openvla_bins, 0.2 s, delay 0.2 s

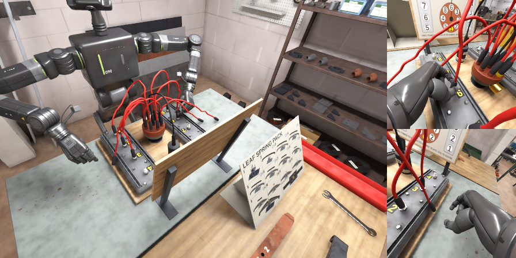R -426 115 783, 17 56 81, 71 51 -49, 16, tips 15 25 124, 15 70 125, 6 43 74, -10 40 66, -21 39 60. L -88 -94 1047, -61 77 19, -53 -57 63, 2, tips 17 -35 123, 17 -59 124, 7 -45 62, -11 -43 56, -22 -42 51. Base. Camera 764, 5 -73 -68

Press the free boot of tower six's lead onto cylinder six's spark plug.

139 133 137 130 128 124 44 128 128 128 128 128 128 128 128 128 128 128 128 128 128 128 129 124 123 128 128 128 0 128 128 128 128 128 128 128 128 128 128 128 128 128 128 128 128 128 128
